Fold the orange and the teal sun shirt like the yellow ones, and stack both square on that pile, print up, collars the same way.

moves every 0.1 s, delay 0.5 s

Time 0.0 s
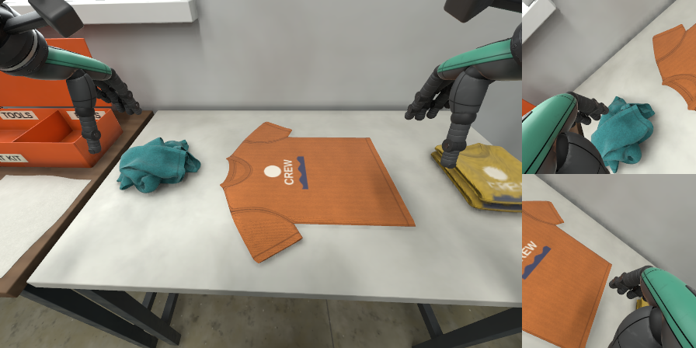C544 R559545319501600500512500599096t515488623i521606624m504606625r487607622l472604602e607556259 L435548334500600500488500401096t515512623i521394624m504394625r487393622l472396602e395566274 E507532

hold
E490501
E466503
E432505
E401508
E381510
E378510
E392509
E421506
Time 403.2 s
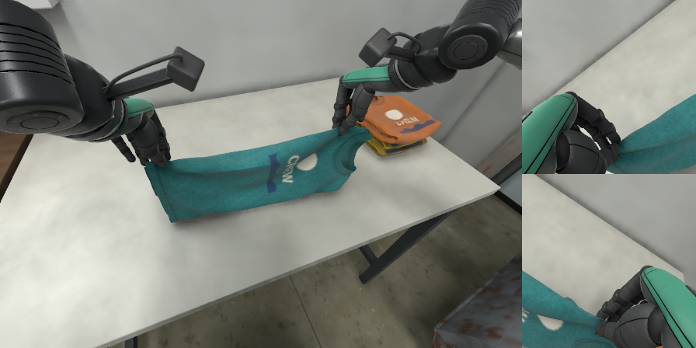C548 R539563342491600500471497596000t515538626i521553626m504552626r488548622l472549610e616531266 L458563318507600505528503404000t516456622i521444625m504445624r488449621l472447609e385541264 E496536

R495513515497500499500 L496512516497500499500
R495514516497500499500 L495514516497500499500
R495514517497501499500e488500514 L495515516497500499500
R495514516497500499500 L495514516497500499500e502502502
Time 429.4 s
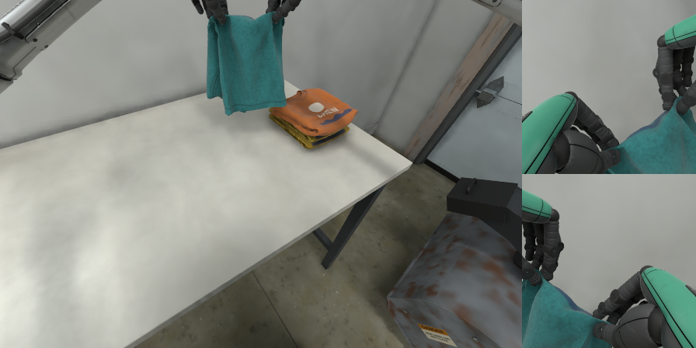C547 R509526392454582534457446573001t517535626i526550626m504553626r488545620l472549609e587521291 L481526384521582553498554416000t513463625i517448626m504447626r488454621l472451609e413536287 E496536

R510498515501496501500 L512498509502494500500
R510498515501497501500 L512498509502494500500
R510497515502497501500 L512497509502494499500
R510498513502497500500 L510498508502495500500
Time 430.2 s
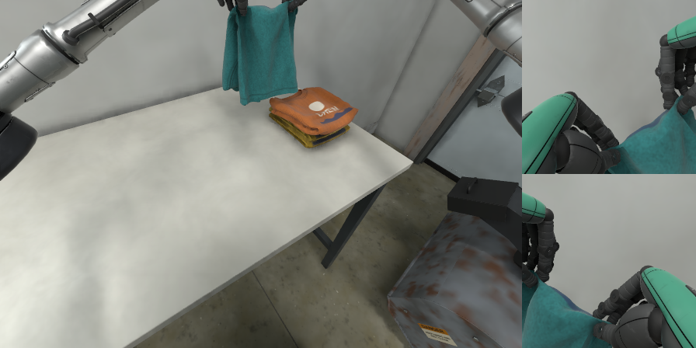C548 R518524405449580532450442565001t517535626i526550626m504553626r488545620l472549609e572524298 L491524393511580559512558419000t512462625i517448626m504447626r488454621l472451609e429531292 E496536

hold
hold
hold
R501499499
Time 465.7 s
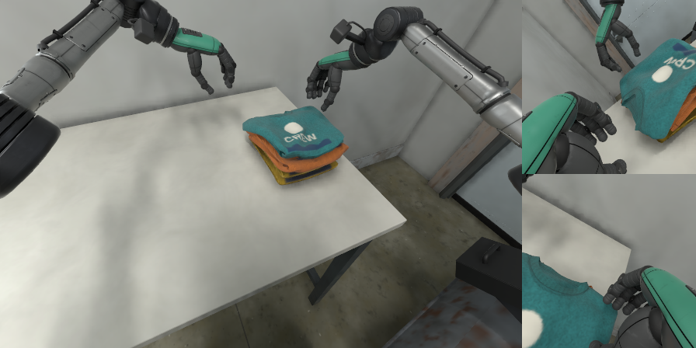C548 R539574384480598492465501593047t515516624i521577625m504578625r488578621l473581610e589546289 L473564382521597507408522468031t515476624i521430625m504430626r487429622l473428610e431533293 E496536

R499505499
R500506500
R500505500
R500505500
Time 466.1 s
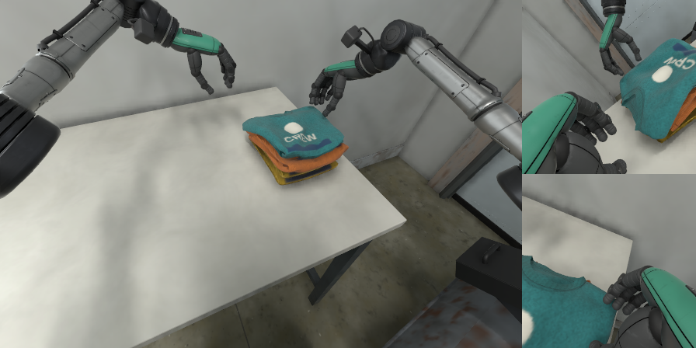C548 R541579385472595487467503595047t515516624i521577625m504578625r488578621l473581610e588547289 L473564382521597507408522468031t515476624i521430625m504430626r487429622l473428610e431533293 E496536

R500505500
R499505499
R499505499
R500505500
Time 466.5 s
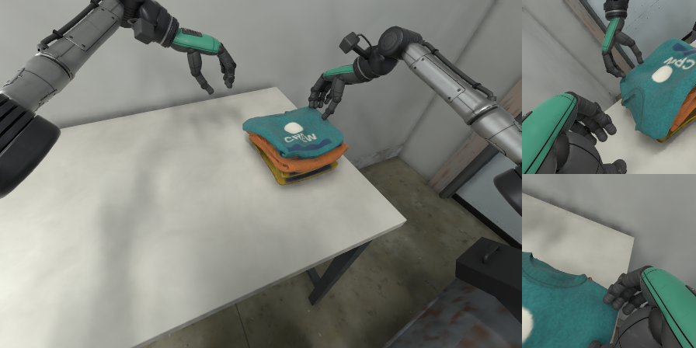C548 R541581385472595487468503595047t515516624i521577625m504578625r488578621l473581610e588549289 L473564382521597507408522468031t515476624i521430625m504430626r487429622l473428610e431533293 E496536

R500505500
hold
hold
hold
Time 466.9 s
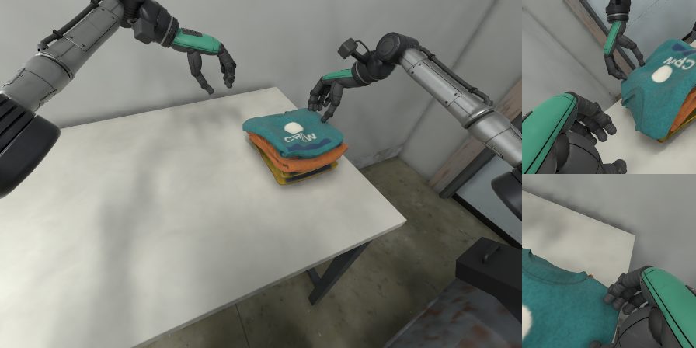C548 R541583385472595487468503595047t515516624i521577625m504578625r488578621l473581610e588550289 L473564382521597507408522468031t515476624i521430625m504430626r487429622l473428610e431533293 E496536

R498500499500499500500
R497500499500498499500
R496500499500498499500
R496500499501498500500
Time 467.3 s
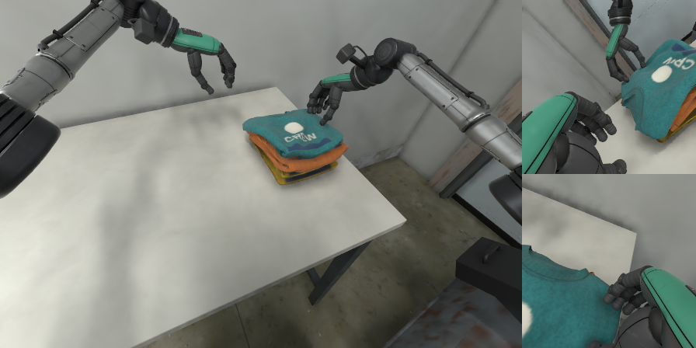C548 R541585385472595487468503595047t515516624i521577625m504578625r488578621l473581610e588550289 L473564382521597507408522468031t515476624i521430625m504430626r487429622l473428610e431533293 E496536

R496500499501498500500
R496499499500498499500t499501501
R496499498500498499500
R496500498500498499500
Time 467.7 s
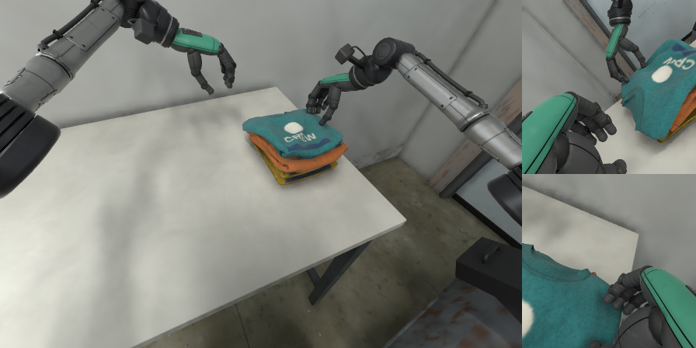C548 R540585385473595487466503594047t515516624i521577625m504578625r488578621l473581610e587550289 L473564382521597507408522468031t515476624i521430625m504430626r487429622l473428610e431533293 E496536

R496500499500498499500
R496500499500498499500t501500500
R496500499501498500500i500500501
R496500499501498500500
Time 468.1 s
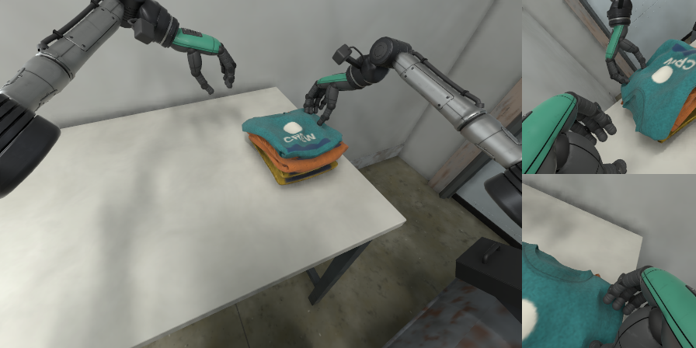C548 R538585384474596486463503593046t514516625i521577625m504578625r488578621l473581610e587550290 L473564382521597507408522468031t515476624i521430625m504430626r487429622l473428610e431533293 E496536

hold
Rt501499499m499500501
Ri499501500
hold
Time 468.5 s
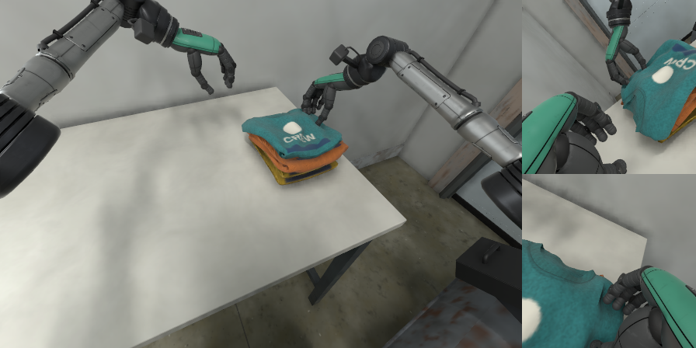C548 R536585384476596486460503592046t514517625i521577625m504578625r488578621l473581610e586550290 L473564382521597507408522468031t515476624i521430625m504430626r487429622l473428610e431533293 E496536

Rt501499500
R500500499t501499500
Ri500500499
Ri501500499m501500500
hold
R498499499500499499500
R497498499
R496498499
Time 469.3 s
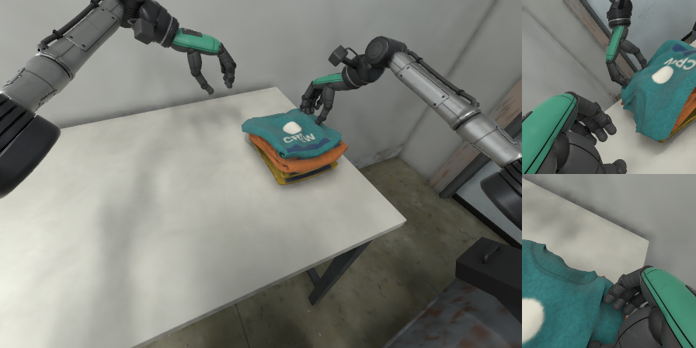C548 R536585384476596486459503591047t515516624i520578625m503578626r488578621l473581610e586550290 L473564382521597507408522468031t515476624i521430625m504430626r487429622l473428610e431533293 E496536

R496499498500499499500i500500501
R496499498t500500501
R497498499500499499500
R497498499
R497499498501499499500m500500499
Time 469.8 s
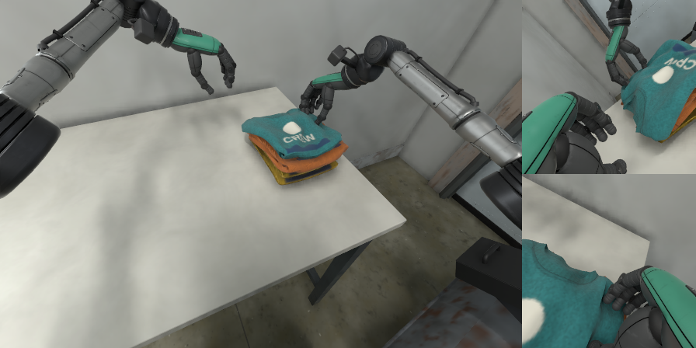C548 R535585384477596486458503591047t515516624i521578625m504578626r488578621l473581610e585550290 L473564382521597507408522468031t515476624i521430625m504430626r487429622l473428610e431533293 E496536

R497499498
R498499499500499499500
Rm500501500
hold
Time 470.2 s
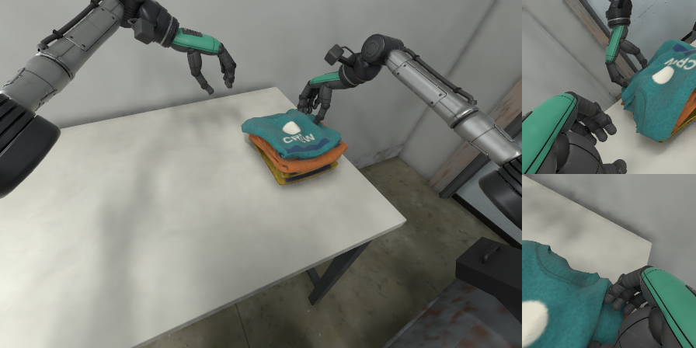C548 R534584383478597486457504590047t515515625i521578626m504578626r488578621l473581610e585549291 L473564382521597507408522468031t515476624i521430625m504430626r487429622l473428610e431533293 E496536

hold
Rt500500499m500500501
R500499500
R499497500
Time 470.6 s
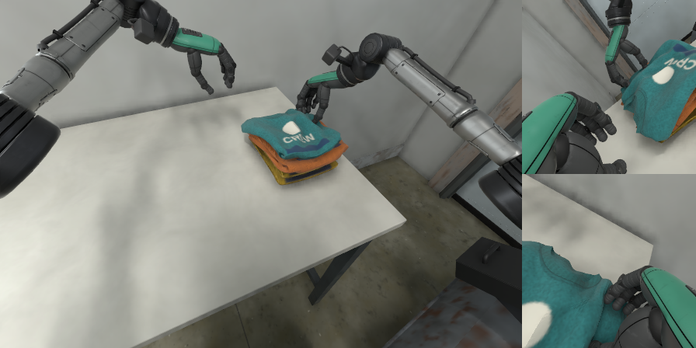C548 R533584383480597486456504590047t515516625i521578626m504577625r488578621l473581610e585549291 L473564382521597507408522468031t515476624i521430625m504430626r487429622l473428610e431533293 E496536

R499495499
R500493499501500499500
R500493500e502494500
R500494500
R500494500501500499500
R500494500
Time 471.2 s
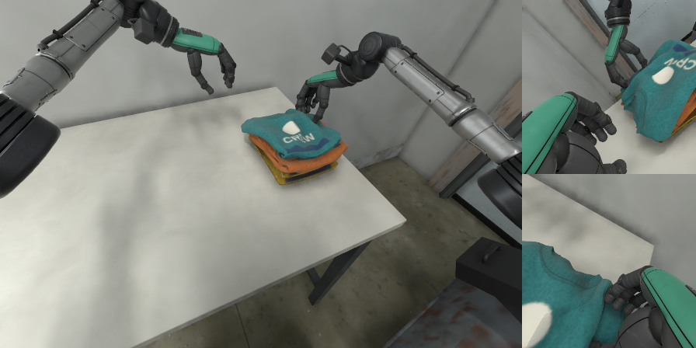C548 R533583383480597486456504590047t515516624i521578626m504578626r488578621l473581610e585549291 L473564382521597507408522468031t515476624i521430625m504430626r487429622l473428610e431533293 E496536

R499494500
R499494500500500499500
R500493499501500499500
R502489498502500498500
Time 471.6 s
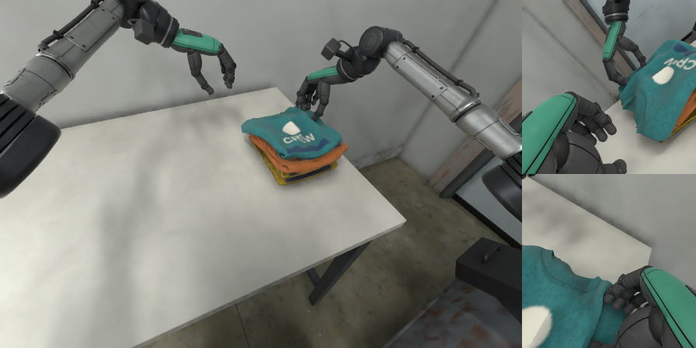C548 R533581383481597487456503590047t515516624i521578626m504578626r488578621l473581610e585547291 L473564383521597507408522468031t515476624i521430625m504430626r487429622l473428610e431533293 E496536

R503486496503501497500
R503484495503501496500
R504485496503501496500
R503484496503501496500
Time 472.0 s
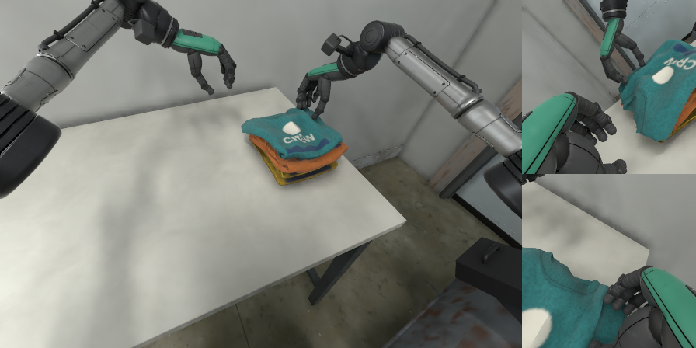C548 R533578383483598488456503590047t515516624i521578626m504578626r488578621l473581610e585546291 L473564383521597507408522468031t515476624i521430625m504430626r487429622l473428610e431533293 E496536

R503485496503501496500
R503485496503501497500
R503486497502501497500
R502491498
